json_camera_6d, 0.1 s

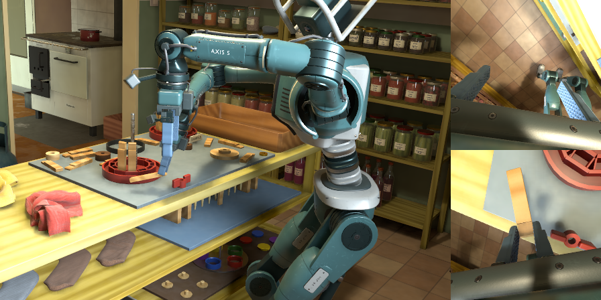R -186 60 1673, -31 94 14, 9 -12 99, 24. L -118 -16 1204, -6 95 29, 2 -29 96, 110. Base. Camera 1446, 6 -95 -29
{"right": {"position": [-0.186, 0.060, 1.673], "rotation": [-0.947, -0.317, 0.046, 0.089, -0.121, 0.989], "gripper": 0.024}, "left": {"position": [-0.118, -0.016, 1.204], "rotation": [-0.998, -0.061, 0.003, 0.021, -0.294, 0.956], "gripper": 0.110}, "base": [0.000, 0.000, 0.000]}

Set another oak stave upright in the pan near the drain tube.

{"right": {"position": [-0.168, 0.046, 1.670], "rotation": [-0.897, -0.186, 0.401, 0.424, -0.105, 0.900], "gripper": 0.022}, "left": {"position": [-0.118, -0.016, 1.204], "rotation": [-0.998, -0.061, 0.003, 0.021, -0.293, 0.956], "gripper": 0.110}, "base": [0.000, 0.000, 0.000]}
